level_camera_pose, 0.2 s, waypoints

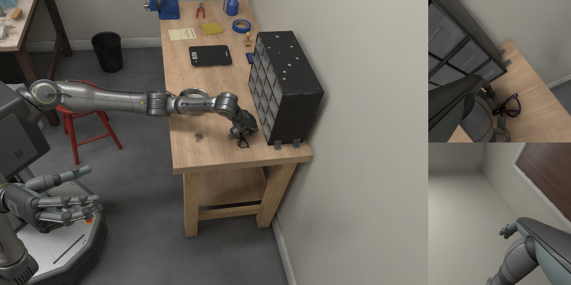R -225 593 347, 91 8 40, 40 -40 -82, 114, tips 18 -13 147, 28 124 148, 8 125 149, -12 47 79, -26 46 71. L 180 1085 899, -13 99 5, -93 -11 -34, 18, tips 20 -31 128, 20 -81 129, 8 -51 89, -11 -47 79, -25 -46 71. Camera 1094, 4 78 62, 100 -6 0
R444648337591508540540460418114t500500500i500500500m500500500r500500500l500500500 L545771475487599505407489466018t500500500i500500500m500500500r500500500l500500500

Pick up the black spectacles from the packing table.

Rm499500500 L545775475487599507407490466019t500499500i500499500
